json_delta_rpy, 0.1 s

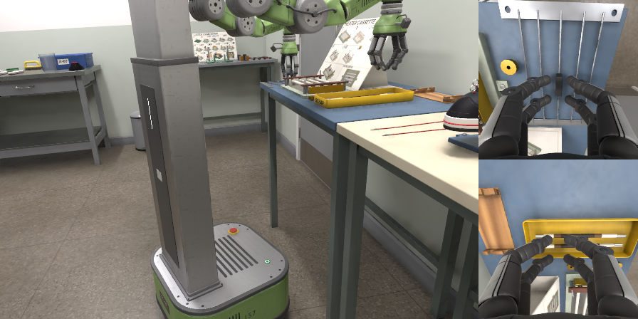R 517 -286 935, 1 0 -100, -94 35 -1, 17, tips 18 -16 146, 18 17 146, -18 16 147, -18 -16 147. L 603 306 860, 0 0 -100, 35 94 0, 22, tips 18 19 147, 18 -19 146, -18 -19 146, -18 19 147. Base. Camera -446 -997 1055, 46 81 -35, 86 -51 -6

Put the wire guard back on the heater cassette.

{"left": {"position": {"x": 0.0, "y": 0.4, "z": -5.7}, "grip": 0.15, "thumb": {"thumb_x": 0.0, "thumb_y": -3.0, "thumb_z": 0.5}, "index": {"index_x": 0.0, "index_y": 3.3, "index_z": -0.1}, "middle": {"middle_x": 0.0, "middle_y": 2.3, "middle_z": -0.1}, "ring": {"ring_x": 0.0, "ring_y": -2.9, "ring_z": 0.0}}}
